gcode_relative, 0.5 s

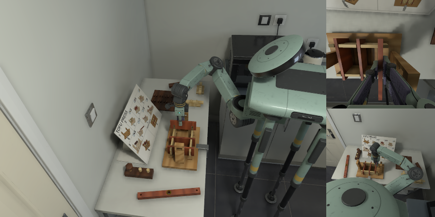R 563 88 152, -1 0 -100, 18 -98 0, 9. Base. Camera 259 1049 1227, 28 -67 -69, -94 -33 -7

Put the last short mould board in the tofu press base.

G91 G1 X0.2 Y0.2 Z-47.0 A0.4 B-0.2 C0.0 S0.3
